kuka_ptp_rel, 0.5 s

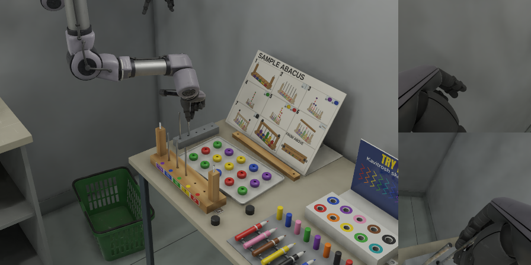R joints -7 3 90 39 -66 -70, 367 -192 113, 1 2 -100, 50 87 2, 0, tips 16 39 124, 21 56 125, 5 47 119, -11 40 67, -27 37 59. L joints -10 19 121 13 -73 10, 425 338 315, 0 0 -100, -100 0 0, 96, tips 15 12 123, 26 -105 124, 5 -106 125, -16 -106 122, -40 -102 103. Torso joints 733. Base. Camera -143 -1648 1073, 29 78 -55, 93 -36 0

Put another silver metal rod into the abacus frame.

R: PTP_REL {A1 -5.68, A2 16.19, A3 5.67, A4 14.70, A5 2.59, A6 3.51}
L: PTP_REL {A1 0.01, A2 0.09, A3 0.00, A4 0.05, A5 0.01, A6 0.04}
